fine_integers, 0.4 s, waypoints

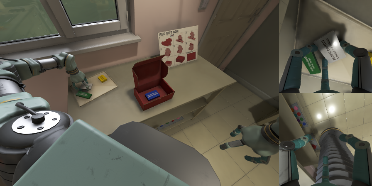R 349 -279 129, 0 0 -100, -100 -5 0, 85, tips 0 -51 147, 44 25 146, -43 25 146. L 345 642 22, 0 0 -100, 88 47 0, 60, tips 0 52 150, 26 -17 147, -26 -17 148. Base. Head 27 52. Camera 91 36 594, 55 29 -79, 46 -89 0
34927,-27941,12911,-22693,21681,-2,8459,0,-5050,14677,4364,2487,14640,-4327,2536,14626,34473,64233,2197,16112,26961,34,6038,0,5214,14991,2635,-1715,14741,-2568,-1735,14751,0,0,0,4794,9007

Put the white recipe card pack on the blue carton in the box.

34930,-27929,12914,-22694,21682,-5,8478,0,-5059,14678,4376,2483,14632,-4356,2572,14669,34471,64246,3626,16123,26959,29,4508,0,4082,14906,2580,-1127,14587,-2472,-1133,14551,13,-16,0,4794,9005
